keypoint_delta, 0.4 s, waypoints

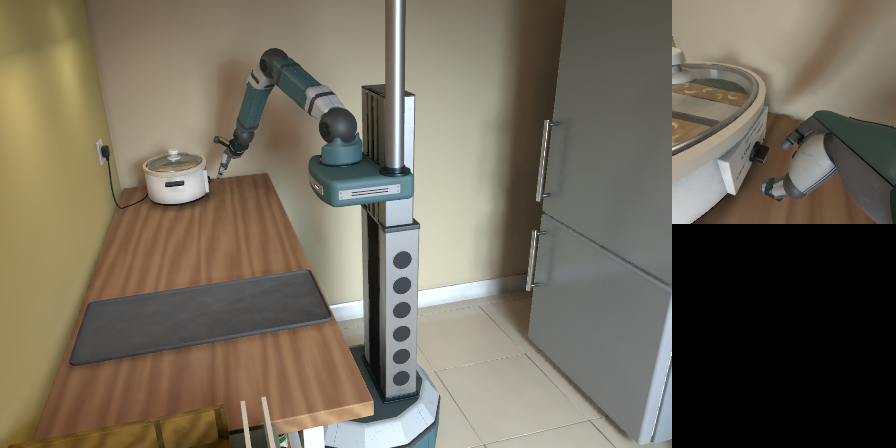R -494 630 2107, -49 87 -9, -14 3 99, 34, tips 15 13 125, 15 81 125, 7 43 74. Base. Camera 711, -1 38 92, 100 4 0

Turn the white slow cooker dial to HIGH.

R502504500501500496499500504t500500500i500500500m500500500 B500500500
